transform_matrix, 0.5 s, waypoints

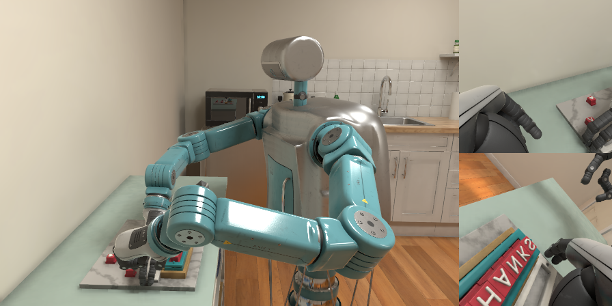R 522 164 13, 7 -1 -100, 26 97 0, 96, tips 16 -32 111, 21 126 110, 4 127 111. L 544 358 131, -16 -56 -82, -96 27 0, 16, tips 15 -25 125, 15 -69 126, 7 -43 74. Base. Camera 548 998 490, -24 -94 -23, -97 24 1
right matrix: -0.963 0.259 0.070 0.522 0.258 0.966 -0.015 0.164 -0.071 0.004 -0.997 0.013; gripper: 0.096; thumb: 0.016 -0.032 0.111; index: 0.021 0.126 0.110; middle: 0.004 0.127 0.111
left matrix: -0.225 -0.961 -0.158 0.544 -0.785 0.275 -0.555 0.358 0.577 -0.001 -0.817 0.131; gripper: 0.016; thumb: 0.015 -0.025 0.125; index: 0.015 -0.069 0.126; middle: 0.007 -0.043 0.074
base: 0.000 0.000 0.000

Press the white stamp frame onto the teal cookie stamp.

right matrix: -0.961 0.267 0.070 0.523 0.267 0.964 -0.015 0.165 -0.071 0.004 -0.997 0.014; thumb: 0.015 -0.023 0.116; index: 0.021 0.118 0.116; middle: 0.004 0.121 0.115
left thumb: 0.015 -0.026 0.125
